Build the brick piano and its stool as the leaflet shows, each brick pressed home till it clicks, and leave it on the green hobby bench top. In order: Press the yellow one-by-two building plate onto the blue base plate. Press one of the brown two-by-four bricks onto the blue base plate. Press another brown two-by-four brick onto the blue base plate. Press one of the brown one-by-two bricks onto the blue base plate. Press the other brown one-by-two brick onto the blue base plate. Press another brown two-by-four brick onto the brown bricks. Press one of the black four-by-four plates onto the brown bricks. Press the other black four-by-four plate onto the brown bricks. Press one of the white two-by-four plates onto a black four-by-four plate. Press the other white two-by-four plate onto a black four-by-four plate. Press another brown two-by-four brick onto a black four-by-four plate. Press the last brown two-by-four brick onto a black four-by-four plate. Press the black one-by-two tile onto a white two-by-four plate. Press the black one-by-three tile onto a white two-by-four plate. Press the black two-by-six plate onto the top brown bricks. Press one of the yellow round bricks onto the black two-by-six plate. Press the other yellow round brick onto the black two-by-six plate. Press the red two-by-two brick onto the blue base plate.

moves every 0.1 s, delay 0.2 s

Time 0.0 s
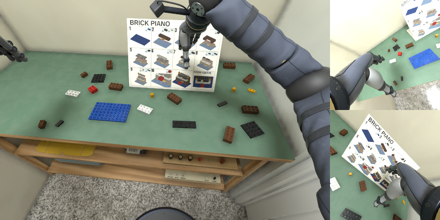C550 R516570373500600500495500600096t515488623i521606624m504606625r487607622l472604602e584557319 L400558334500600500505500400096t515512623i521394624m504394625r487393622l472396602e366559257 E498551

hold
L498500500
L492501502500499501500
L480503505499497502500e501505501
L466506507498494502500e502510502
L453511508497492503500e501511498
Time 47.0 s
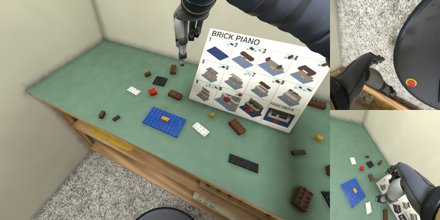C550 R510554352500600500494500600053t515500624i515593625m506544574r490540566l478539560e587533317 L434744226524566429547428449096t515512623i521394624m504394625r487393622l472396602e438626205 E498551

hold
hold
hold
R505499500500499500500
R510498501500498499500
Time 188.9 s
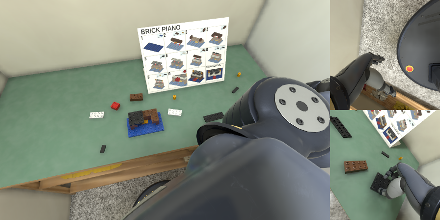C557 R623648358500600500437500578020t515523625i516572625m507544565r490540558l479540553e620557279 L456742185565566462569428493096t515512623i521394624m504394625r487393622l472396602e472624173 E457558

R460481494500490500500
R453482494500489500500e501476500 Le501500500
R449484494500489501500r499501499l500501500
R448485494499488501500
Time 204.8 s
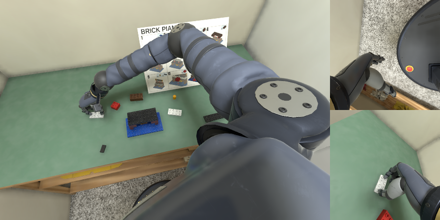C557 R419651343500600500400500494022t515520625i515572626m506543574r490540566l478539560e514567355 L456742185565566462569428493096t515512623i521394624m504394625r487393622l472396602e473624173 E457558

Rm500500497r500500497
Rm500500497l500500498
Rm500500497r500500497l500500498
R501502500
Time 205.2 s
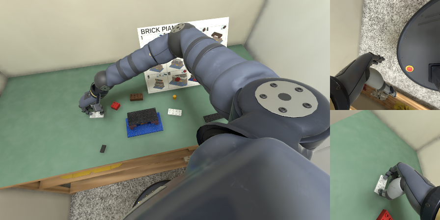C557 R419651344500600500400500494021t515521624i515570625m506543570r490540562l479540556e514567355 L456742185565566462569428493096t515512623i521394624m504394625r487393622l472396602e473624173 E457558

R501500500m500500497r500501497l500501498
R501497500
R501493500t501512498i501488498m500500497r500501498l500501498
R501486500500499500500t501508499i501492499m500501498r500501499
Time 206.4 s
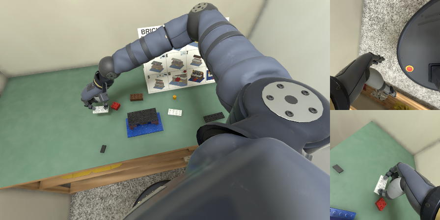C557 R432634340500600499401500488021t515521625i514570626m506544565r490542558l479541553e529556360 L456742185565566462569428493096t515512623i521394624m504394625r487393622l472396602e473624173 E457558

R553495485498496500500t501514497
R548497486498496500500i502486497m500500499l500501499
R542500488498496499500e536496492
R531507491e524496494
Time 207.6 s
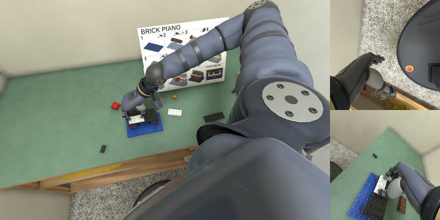C557 R470636330501600495403500478022t515521625i515570625m506545564r490543557l478541552e562554357 L456742185565566462569428493096t515512623i521394624m504394625r487393622l472396602e473624173 E457558

R498500499
R497501499501499500500
R496502498
R496502498501500500500
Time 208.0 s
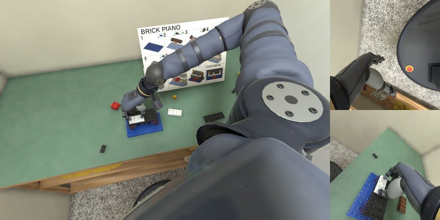C557 R470636330501600495403500478021t515520625i515570625m506544566r490542558l479541553e562554357 L456742185565566462569428493096t515512623i521394624m504394625r487393622l472396602e473624173 E457558

R498502499
R500502500
R500503500
R500503500
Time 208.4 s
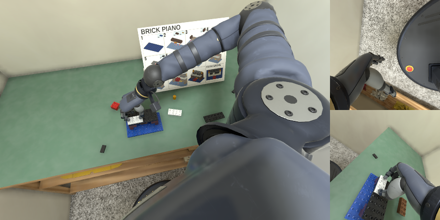C557 R468637329501600496403500477021t515520625i515570625m506544566r490542558l479541553e560555358 L456742185565566462569428493096t515512623i521394624m504394625r487393622l472396602e473624173 E457558

hold
Rt501509499i501492499
Rt501510498i501491498m500500499
Rt501511498i501490498m500501498r500501499l500500499
R500502500t501513497i502488497r500501498
R500505500t501515497i502487497l500501499
R501509500500500499500m500500499l500501499
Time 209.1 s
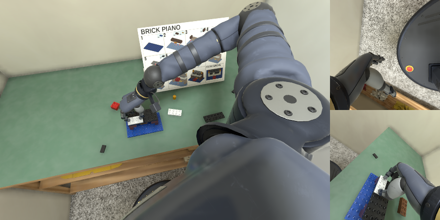C557 R468638330501600496403500477022t515520625i515570625m506545564r490543558l479541552e560555358 L456742185565566462569428493096t515512623i521394624m504394625r487393622l472396602e473624173 E457558

R502512501501500498500
R502515501
R502514501500500498500
hold
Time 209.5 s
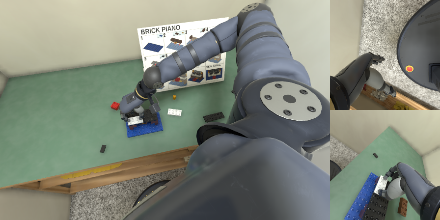C557 R468639330502600497403501477022t515520625i515569625m506545563r490543556l478542551e559556358 L456742186565566463569428493096t515512623i521394624m504394625r487393622l472396602e473624174 E457558

hold
R501506500499500500500t501514498i501490498
R500501500499500501500t501506499i501498500m500499504r500499502l500500502
R499500499t500498500i500508501m500500506r500498506l501497505
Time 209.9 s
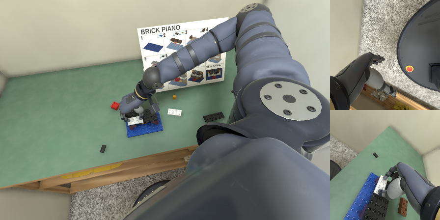C557 R467639330502600497403501477023t515519625i515569625m506545563r490543556l478542551e558556359 L456742186565566463569428493096t515512623i521394624m504394625r487393622l472396602e473624174 E457558

R499500499t500495500i500511500m500498508r500498508l501496506
Rt500494500i500512500m500499507l501498506
Rt500493500i500506500m500500505r500499504
R500500500i500501500r500500502
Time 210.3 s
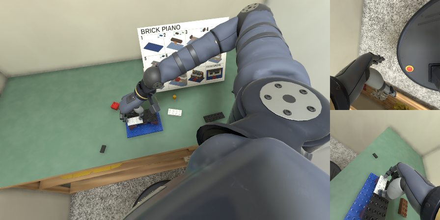C557 R467638329501600496403500477028t515517624i515577625m506543571r490541563l479539557e559556358 L456742185565566462569428493096t515512623i521394624m504394625r487393622l472396602e473624173 E457558

Rt501497500
R500499500t501502500i500497500
R500495500t500507500i500496500
R501490500t500504500i500498500
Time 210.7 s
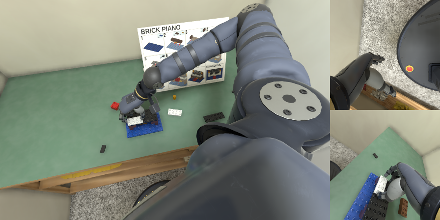C557 R467639329501600496403500477035t515512624i515580625m506544574r490540566l479539559e559556358 L456742185565566462569428493096t515512623i521394624m504394625r487393622l472396602e473624173 E457558

R502482500t500504500i500496500
R503474499t500499500i500501500
R504473498t500499500i500501500e508486498
R503476498
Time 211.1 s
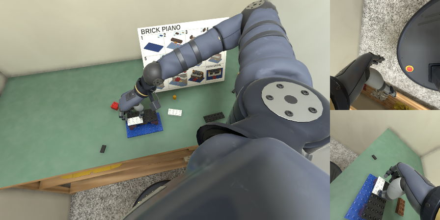C557 R468633329501600496403500477028t515517624i515576625m506544574r490540566l479539559e561554357 L456742185565566462569428493096t515512623i521394624m504394625r487393622l472396602e473624173 E457558

R501483499
R501490500
R501496500
hold
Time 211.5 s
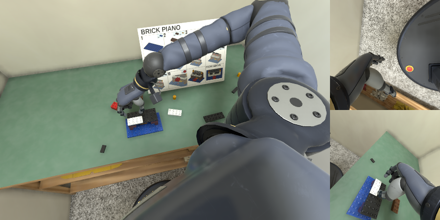C557 R469624329501600497403500477030t515516624i515578625m506544574r490540566l479539559e564550357 L456742185565566462569428493096t515512623i521394624m504394625r487393622l472396602e473624173 E457558

hold
hold
hold
R499500500
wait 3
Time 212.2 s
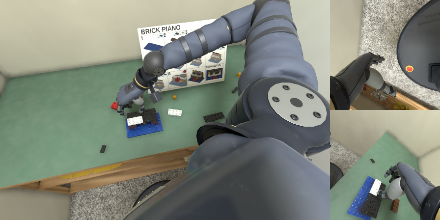C557 R469623329501600496403500477030t515516624i515578625m506544574r490540566l479539559e565549357 L456742185565566462569428493096t515512623i521394624m504394625r487393622l472396602e473624173 E457558

R500500499e502506499
Re505512498
Re506519496
Re507519496
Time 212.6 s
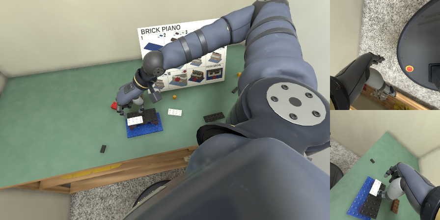C557 R469623329501600496403500477030t515516624i515578625m506544574r490540566l479539559e565550357 L456742185565566462569428493096t515512623i521394624m504394625r487393622l472396602e473624173 E457558

Re505521495
Re506520495
Re505518495
Re504520494
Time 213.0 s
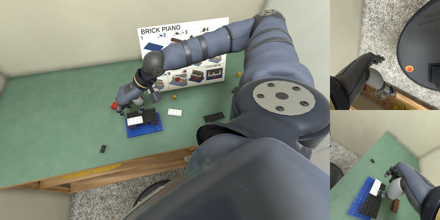C557 R469623328501600496403500477030t515516624i515578625m506544574r490540566l479539559e567558355 L456742185565566462569428493096t515512623i521394624m504394625r487393622l472396602e473624173 E457558

Re504520494
Re503521493
Re502523492
Re502523491
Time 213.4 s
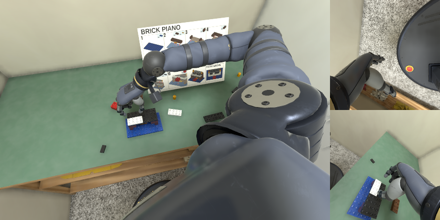C557 R469623328501600496403500477030t515516624i515578625m506544574r490540566l479539559e569566352 L456742185565566462569428493096t515512623i521394624m504394625r487393622l472396602e473624173 E457558

Re501523491
Re500525490
Re499527488
Re498529486
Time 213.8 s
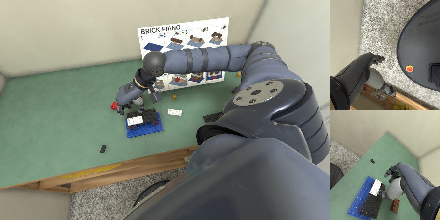C557 R469623328501600496403500477030t515516624i515578625m506544574r490540566l479539559e570576349 L456742185565566462569428493096t515512623i521394624m504394625r487393622l472396602e473624173 E457558

Re496531484
Re494532482
Re491533479
Re488535477
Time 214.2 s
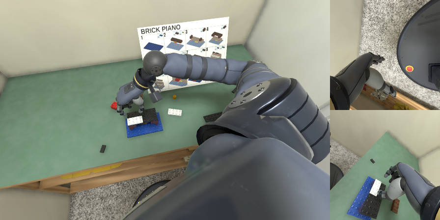C557 R469623328501600496403500477030t515516624i515578625m506544574r490540566l479539559e570588343 L456742185565566462569428493096t515512623i521394624m504394625r487393622l472396602e473624173 E457558

Re485535475
Re482534474
Re486523480
hold
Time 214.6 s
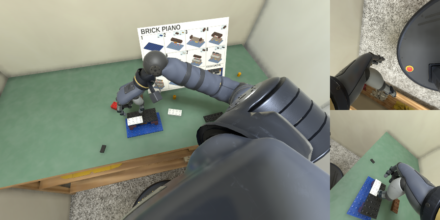C557 R469623328501600496403500477030t515516624i515578625m506544574r490540566l479539559e565603333 L456742185565566462569428493096t515512623i521394624m504394625r487393622l472396602e473624173 E457558

hold
hold
hold
R505501502
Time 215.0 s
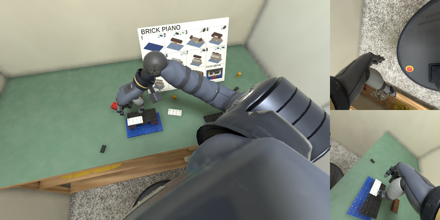C557 R469623328501600496403500477030t515516624i515578625m506544574r490540566l479539559e562609328 L456742185565566462569428493096t515512623i521394624m504394625r487393622l472396602e473624173 E457558

R511503505500502500500
R521506509501505500500
R531509514501507500500e536492486
R541512518501509500500e545489480
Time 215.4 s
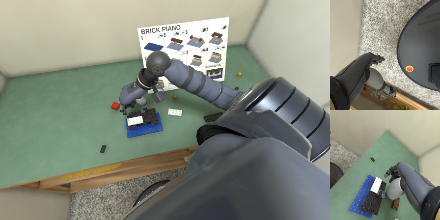C557 R471624330501600496402500478030t515516624i515578625m506544574r490540566l479539559e565608327 L456742185565566462569428493096t515512623i521394624m504394625r487393622l472396602e473624173 E457558

R546514520501511500500e549485475
R549514521501512500500e547484470
R549514522501512500500e540486466
R545516520502511500500
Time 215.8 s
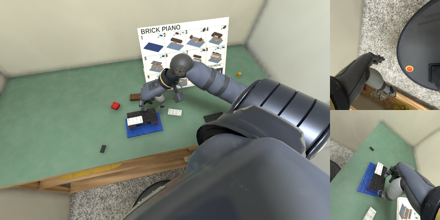C557 R490629338500600498400500494030t515516624i515578625m506544574r490540566l479539559e583603319 L456742185565566462569428493096t515512623i521394624m504394625r487393622l472396602e473624173 E457558

R539518518501509499500
R529520513501508499500
R518521508501506499500
R509517503501504499500
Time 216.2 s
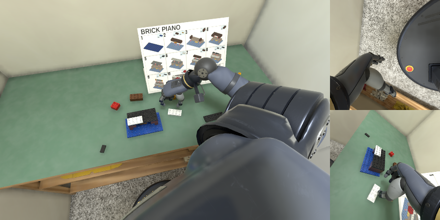C557 R508636347500600499400500509030t515516624i515578625m506544574r490540566l479539559e597599306 L456742185565566462569428493096t515512623i521394624m504394625r487393622l472396602e473624173 E457558

R503512501
R499505500500500500500
hold
R500500500
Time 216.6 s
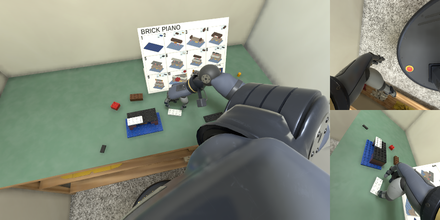C557 R512643348500600500401500514030t515516624i515578625m506544574r490540566l479539559e599600300 L456742185565566462569428493096t515512623i521394624m504394625r487393622l472396602e473624173 E457558

hold
R500500500
hold
R500503500
R501508500
R501514500
R500518500
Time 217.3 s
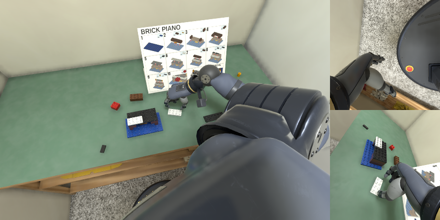C557 R512643348500600500401500514030t515516624i515578625m506544574r490540566l479539559e598600300 L456742185565566462569428493096t515512623i521394624m504394625r487393622l472396602e473624173 E457558

R500517499
R500511500
R500506500
hold
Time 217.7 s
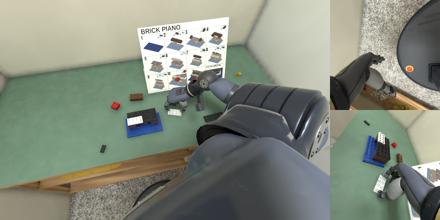C557 R512650348500600500401500514030t515516624i515578625m506544574r490540566l479539559e597602298 L456742185565566462569428493096t515512623i521394624m504394625r487393622l472396602e473624173 E457558

hold
Rt500504500i500496500
Rt500505500i500495500
R500501500t500505500i500495500
Rt500505500i500500499
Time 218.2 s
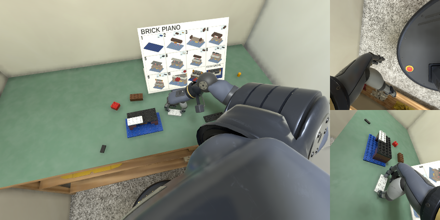C557 R512652348500600500401500514029t515517624i515577625m506544574r490540566l479539559e597602298 L456742185565566462569428493096t515512623i521394624m504394625r487393622l472396602e473624173 E457558

Rt500505500i500501500
hold
Rt500503499i500498500
Rt501507498i501492499m500500498r500500498l500500499
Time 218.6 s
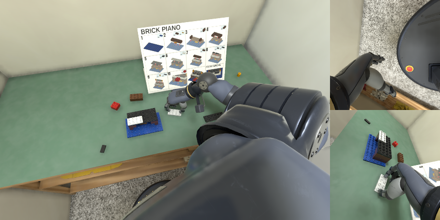C557 R512652348500600500401500514025t515520625i515576625m506544574r490540566l479539559e597602298 L456742185565566462569428493096t515512623i521394624m504394625r487393622l472396602e473624173 E457558

Rt501508499i501491499m500500497r500500497l500500498
Rt501508499i501492499m500500497l500500497
Rt501509499i501491499m500500497r500500497
Rt501510498i501490498m500500497r500500497l501501497
Rt501511498i501489498m500500497
R500501500m500500497r500500497l501501498
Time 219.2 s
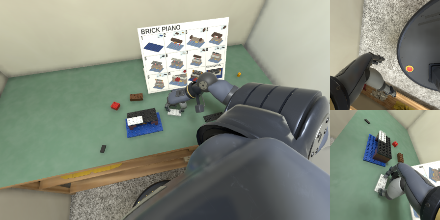C557 R512652348500600500401500514022t515522624i516574625m506544571r490540563l479539557e597602298 L456742185565566462569428493096t515512623i521394624m504394625r487393622l472396602e473624173 E457558

R500500500m500500497l500500498
R500499500m500500497r499501497l500500498
R501496500t500509498i500492498m500500497l500500498
R501493500500499500500t500505499i500495499m500501498l500501499
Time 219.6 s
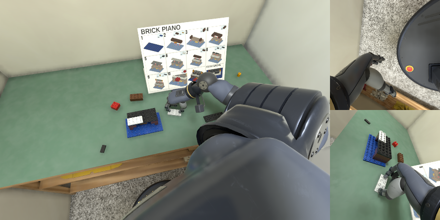C557 R512651348500600500401500514021t516523624i516573625m506544567r491540559l479540554e597602298 L456742185565566462569428493096t515512623i521394624m504394625r487393622l472396602e473624173 E457558

R500487500500498500500t500504499i500497499m500501500r500502499
R498481499500496500500m500500501r500501500l500501501
R495473498500493500500m500500502r500500501l500500501e501493513
R491467496500491500500
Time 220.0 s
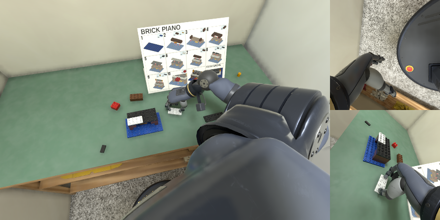C557 R512648348500600500401500512021t515523624i515573625m506545564r490542557l479541552e598601299 L456742185565566462569428493096t515512623i521394624m504394625r487393622l472396602e473624173 E457558

R484470492500491500500
R476477487500491500500
R467484482499490500500
R462489480499489500500
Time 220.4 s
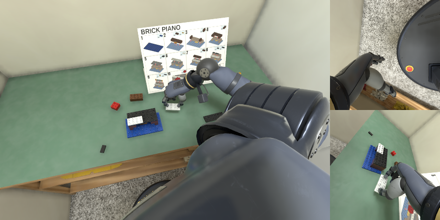C557 R508636346500600501400500501021t515523624i515574625m506545566r490542558l478541553e598597306 L456742185565566462569428493096t515512623i521394624m504394625r487393622l472396602e473624173 E457558

R463493481500490500500i501496500r500500501
R467497483500491500500t500505499i501494500
R477505488500493500500t500507499i501493500m500500499r500501499l500500499e479513509
R486513492500494501500t500508499i500492499m500500498r500501498l500501499
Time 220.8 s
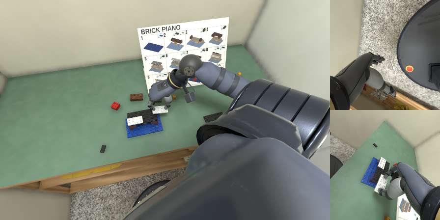C557 R495631339501600500401501487021t515523624i515574625m506545566r490542558l478541553e589599318 L456742185565566462569428493096t515512623i521394624m504394625r487393622l472396602e473624173 E457558

R494513496i501491498
R499509499t501509498m500500498r500501498l500501499
R500505500
R500503500
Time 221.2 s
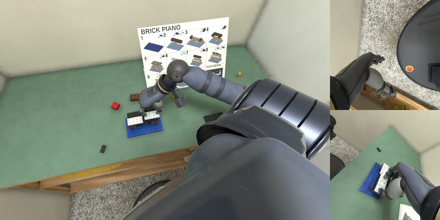C557 R486635334501600500403501477021t515523624i515573625m506545564r490542557l478542552e583603321 L456742185565566462569428493096t515512623i521394624m504394625r487393622l472396602e473624173 E457558

Ri501491498
R500500500t501510498i501490498
hold
hold
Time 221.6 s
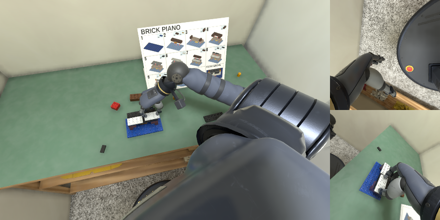C557 R486636334500600500403500477021t515523624i515573625m506545563r490543556l478542551e583603320 L456742185565566462569428493096t515512623i521394624m504394625r487393622l472396602e473624173 E457558

R498501500497500499500
R496502500494500498500
R495502500493500497500
R495502500494500497500
R496502499496500499500
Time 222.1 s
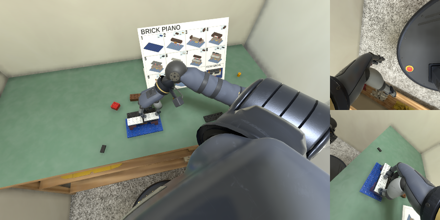C557 R485637334502600496403501477021t516523624i515573625m506545563r490543556l478542551e581604321 L456742185565566462569428493096t515512623i521394624m504394625r487393622l472396602e473624173 E457558

R498502499
R500503499
hold
R500502500
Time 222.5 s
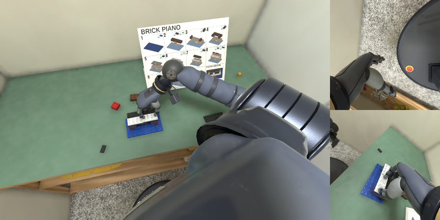C557 R484638334504599490403501477021t516523624i515573625m506545563r490543556l478542551e578605322 L456742185565566462569428493096t515512623i521394624m504394625r487393622l472396602e473624173 E457558

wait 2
R501506500500500499500
R501510500500500498500
R502513500
R502516500500500498500
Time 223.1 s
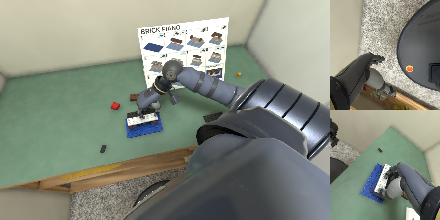C557 R484638334504599490403502477021t515523624i515573625m506545563r490543556l478542551e578605322 L456742185565566462569428493096t515512623i521394624m504394625r487393622l472396602e473624174 E457558

R502515501
hold
hold
R501507500499500499500
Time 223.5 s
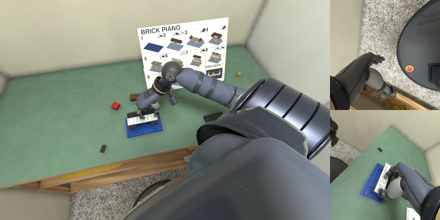C557 R484639334504600491403502477021t516522624i515572625m506545563r490543556l478542551e578605323 L456742186565566463569428493096t515512623i521394624m504394625r487393622l472396602e473624174 E457558

R500501499499500500500t500507499i500495500m500500502r500499502l501499501
R499500499t500498500i500502501m500499507r500498506l501498505
Rt500493500i500507500m500499507r500498505
Rt500492500i500508500m500500506r500498507
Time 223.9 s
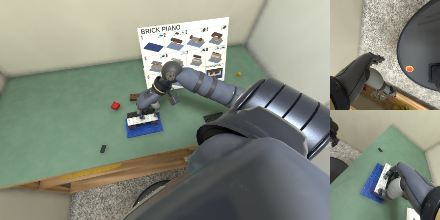C557 R484639333504599490403502477021t515522624i515572625m506544564r490542557l478541552e578605322 L456742185565566462569428493096t515512623i521394624m504394625r487393622l472396602e473624173 E457558

Rt500492500i500508500m500500505r500499505l500500502
Rt500494500m500500504r500499503
Rt500499500r500500501l500500502
hold
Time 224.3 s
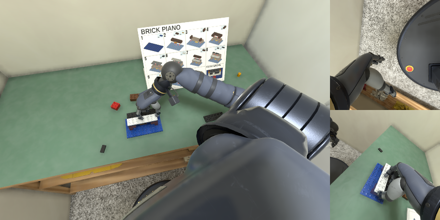C557 R484639333504599490403502477033t515514624i515579625m506544573r490540565l478540557e578605322 L456742185565566462569428493096t515512623i521394624m504394625r487393622l472396602e473624173 E457558

R500499500t500502500i500501500l501499502
R500495500t500506500i500495500m500500499
R499490502t500510499i500490499m500500497r500501498l500500498
R495485510501501501500t501513499i501487499r500500497l500500497
R490484519502502501500t500497500i500502500m500500501r500500501l500500501
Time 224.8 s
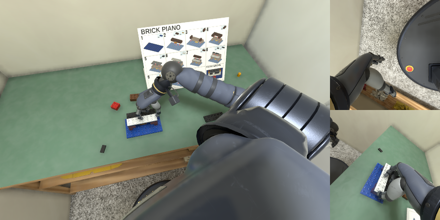C557 R484638333504599490403502477032t515515624i515580625m506544574r490540566l479539559e578605322 L456742185565566462569428493096t515512623i521394624m504394625r487393622l472396602e473624173 E457558

R483490531503503501500l500500502
R477496541503504501500i499507501l500500502e471505515
R475499546503504501500m500500501
R475501546503504501500
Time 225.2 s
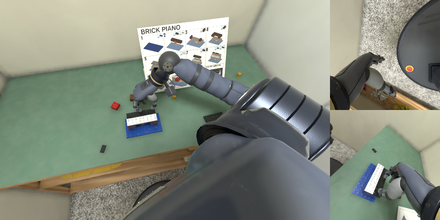C557 R479633341503600493402501479026t515518624i515575625m506544573r490540566l479539559e573604327 L456742185565566462569428493096t515512623i521394624m504394625r487393622l472396602e473624173 E457558

R477503544504504502500
R480505538504504502500
R485511526503503501500
R491516516503502501500
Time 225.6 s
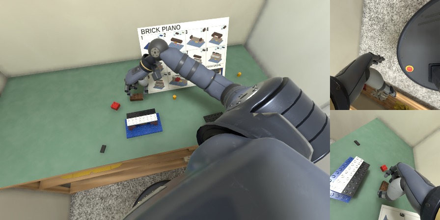C557 R469633361501600497401500485030t515516624i515578625m506544574r490540566l479539559e559605334 L456742185565566462569428493096t515512623i521394624m504394625r487393622l472396602e473624173 E457558

R496515507
R499511502
R500506500
hold
